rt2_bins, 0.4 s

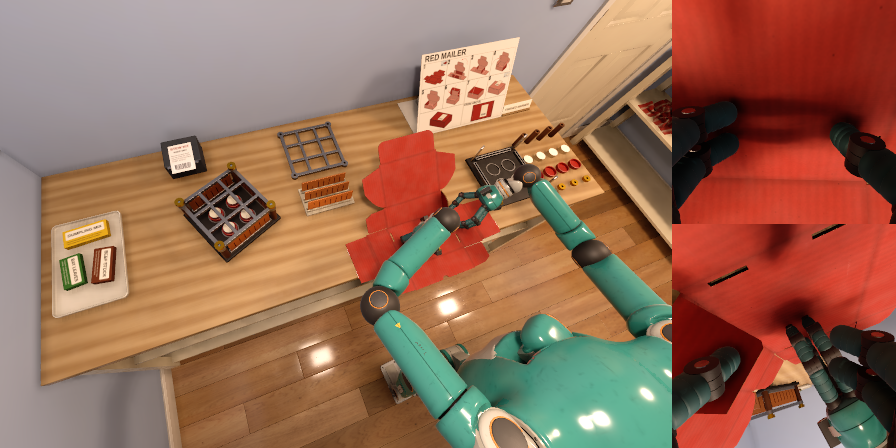R 529 -108 75, -3 74 -67, -94 20 26, 58, tips 0 -38 145, 12 37 147, -12 37 147. L 516 41 21, 18 -3 -98, 4 100 -2, 60, tips 0 39 145, 12 -38 146, -12 -38 147. Base. Camera 275 500 974, 35 -21 -91, -34 -94 8

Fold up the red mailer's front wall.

0 83 108 130 141 190 75 137 128 128 128 128 128 128 128 128 128 128 128 128 128 128 128 125 128 128 128 128 128 128 128 128 128 128 128 128
